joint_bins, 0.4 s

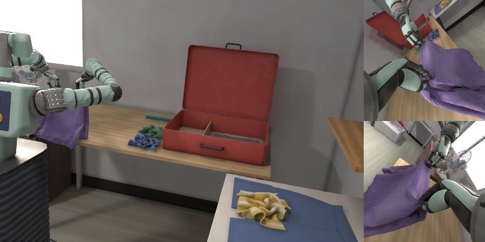R joints 87 56 -50 92 127 -88 10, 550 -102 243, -4 0 -100, 34 94 -2, 0, tips 9 36 103, 16 47 105, 3 50 105. L joints 101 59 -71 90 134 -72 1, 553 80 244, -5 0 -100, -32 95 1, 0, tips 11 -38 102, 22 -45 104, 4 -51 106. Torso joints 186. Base. Camera -1181 -1093 748, 93 20 -31, 23 -97 8

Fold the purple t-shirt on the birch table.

131 118 129 107 123 127 115 0 128 128 128 128 128 128 128 128 128 127 117 130 106 126 124 115 0 128 128 128 128 128 128 128 128 128 128 128 128 128
